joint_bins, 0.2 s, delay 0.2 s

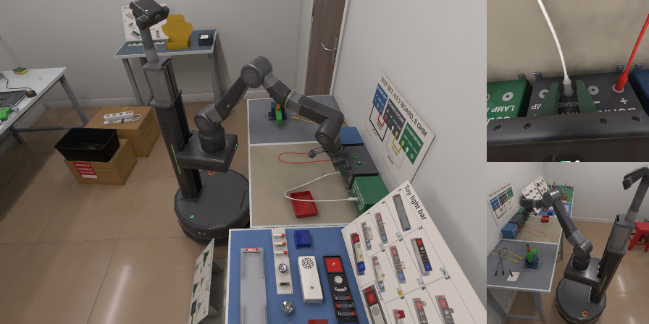R joints 19 50 53 15 57 -38, 731 -241 850, 40 9 -91, -23 97 0, 26. Torso joints 304. Base. Camera 563 -1129 1699, -21 70 -68, 97 23 -6

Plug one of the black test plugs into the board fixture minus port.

123 117 139 136 132 109 60 128 128 128 128
